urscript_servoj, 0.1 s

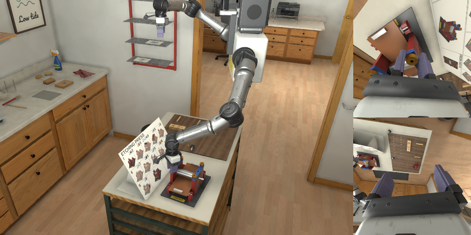R joints 122 21 -99 79 -62 98 -123, 544 -87 699, 0 0 -100, 0 -100 0, 94. L joints 27 66 -50 71 74 -64 29, 425 598 154, -1 1 -100, 49 -87 -1, 30. Torso joints 748. Base. Camera 345 1841 1195, 4 -86 -50, -100 -5 1
servoj([2.1245, 0.3721, -1.7325, 1.3814, -1.0742, 1.7139, -2.1388]) # right
rq_move(0) # right
servoj([0.4640, 1.1435, -0.8694, 1.2326, 1.2930, -1.1247, 0.5087]) # left
rq_move(173) # left
set_torso([0.748])
set_base([0.000, 0.000, 0.0000])

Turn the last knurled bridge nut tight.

servoj([0.4578, 1.1435, -0.8616, 1.2364, 1.2876, -1.1217, 0.9765]) # left
set_base([0.000, 0.000, 0.0002])
